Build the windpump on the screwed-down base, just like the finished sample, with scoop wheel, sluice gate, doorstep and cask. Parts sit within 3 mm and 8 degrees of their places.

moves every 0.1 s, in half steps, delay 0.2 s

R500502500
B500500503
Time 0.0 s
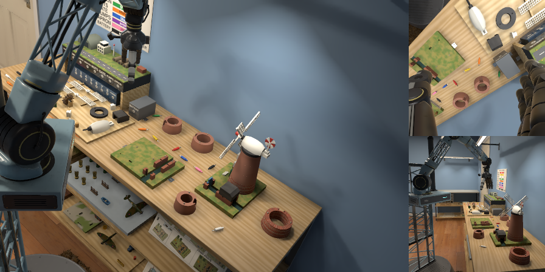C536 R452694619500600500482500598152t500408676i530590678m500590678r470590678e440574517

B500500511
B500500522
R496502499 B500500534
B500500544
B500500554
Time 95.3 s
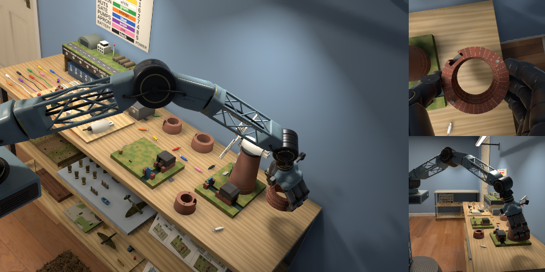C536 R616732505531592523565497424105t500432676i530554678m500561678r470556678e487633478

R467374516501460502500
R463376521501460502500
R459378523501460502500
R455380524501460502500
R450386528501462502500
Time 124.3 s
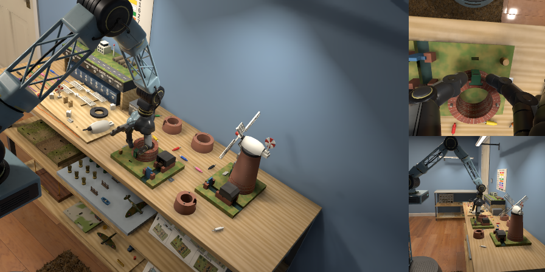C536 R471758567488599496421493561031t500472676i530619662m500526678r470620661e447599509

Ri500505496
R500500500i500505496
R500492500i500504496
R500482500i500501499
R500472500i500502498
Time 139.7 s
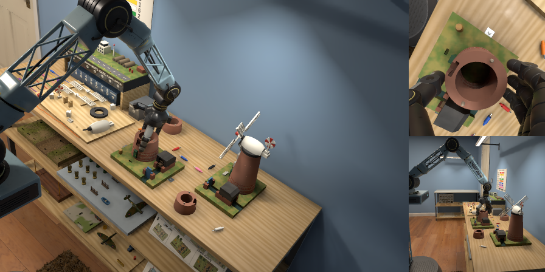C536 R481753579480598505514498599114t500430676i530563678m500567678r470564678e446603513

Rm500499500
Rt500501500
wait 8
R500500500
hold
R500492500
R500482500
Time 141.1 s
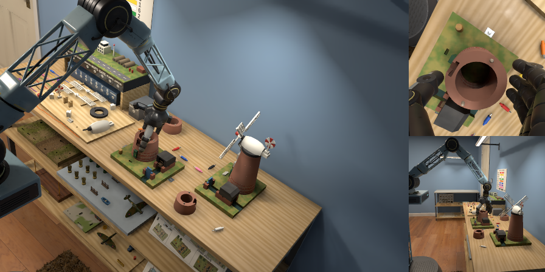C536 R481752579480598505514498599118t500428676i530569678m500570678r470570678e446602513

R500472500
R499466498e475468488
R500466500
R500472500
R500484500
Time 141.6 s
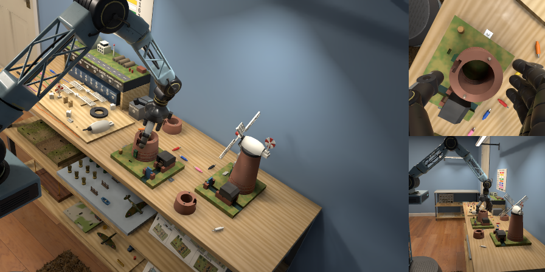C536 R481746579480598505514498599118t500428676i530569678m500570678r470570678e444599512

hold
hold
hold
hold
R493498505t500503500i500497500m500497500r500498500
R482494509499500498500t500507500i500494500m500493500r500494500
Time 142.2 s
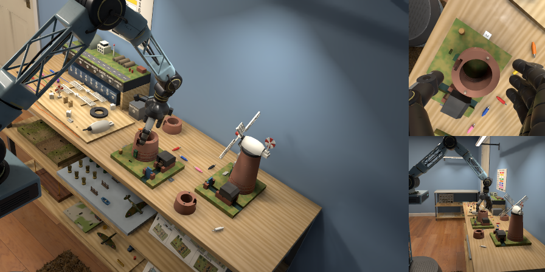C536 R481743579480598505514498599118t500428676i530569678m500570678r470570678e442597511

R465492516501498496500t500510500i500491500m500490500r500491500
R451490524500496494500t500510500i500489500m500489500r500489500
R435488533500496494500t500508500i500488500m500489500r500489500
R423484540499494492500t500506500i500488500m500488500r500489500
R411486544500494489500t500505500i500489500m500488500r500489500
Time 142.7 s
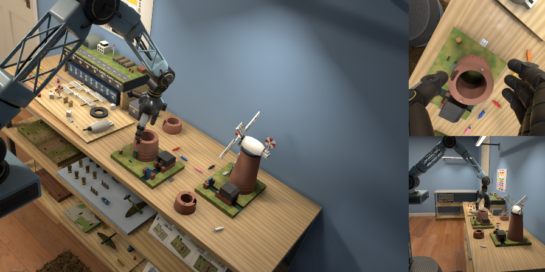C536 R473740582483598505513497599098t500438676i530559678m500559678r470560678e438594512

R406488546500494489500t500506500i500489500m500488500r500488500
R406490546501494491500t500508500i500488500m500488500r500488500
R406490546499494492500t500509500i500488500m500488500r500488500
R406492546501494491500t500510500i500488500m500488500r500488500
R405494548500494489500t500511500i500488500m500488500r500488500
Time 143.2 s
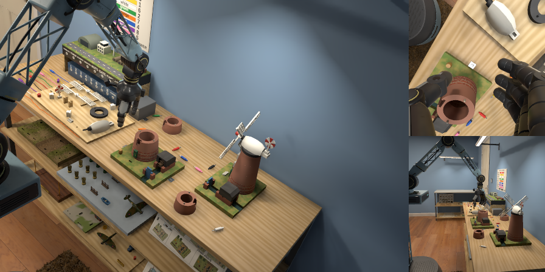C536 R450737594491599505507496600072t500446676i530542678m500542678r470543678e422589517

R405500548500494489500t500511500i500495500m500495500r500494500
R406506548501494491500t500512500i500495500m500495500r500494500
R406512546501494491500t500512500i500497500
R408518545501494491500t500501500i500498500m500499500r500498500
R406524546501494491500t500507498i500494499m500495499r500494499
